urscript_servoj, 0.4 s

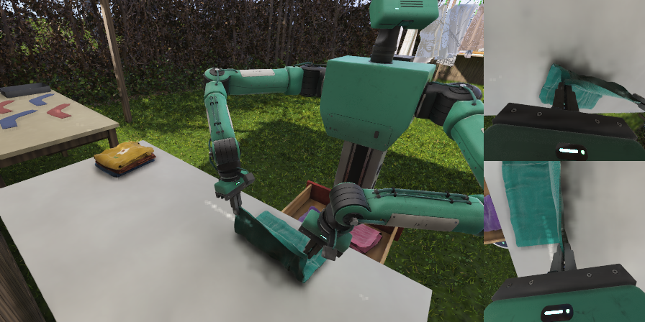R joints 91 39 -109 91 100 -63 -42, 627 -177 920, -3 21 -98, 100 0 -3, 3. L joints 71 30 -78 88 83 -77 62, 633 78 924, -2 -29 -96, 14 -95 29, 3. Torso joints 681. Base. Camera 1111 225 1461, -68 -55 -49, -64 77 3
servoj([1.5904, 0.6776, -1.8987, 1.5870, 1.7504, -1.1031, -0.7291]) # right
rq_move(248) # right
servoj([1.2311, 0.5270, -1.3670, 1.5317, 1.4566, -1.3486, 1.0864]) # left
rq_move(248) # left
set_torso([0.681])
set_base([0.000, 0.000, 0.0000])

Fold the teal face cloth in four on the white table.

servoj([1.6245, 0.7714, -1.9625, 1.8443, 1.4790, -0.9525, -0.4975]) # right
rq_move(254) # right
servoj([1.2091, 0.6255, -1.4152, 1.7768, 1.2499, -1.2330, 1.2383]) # left
rq_move(253) # left
set_base([0.000, 0.000, 0.0001])
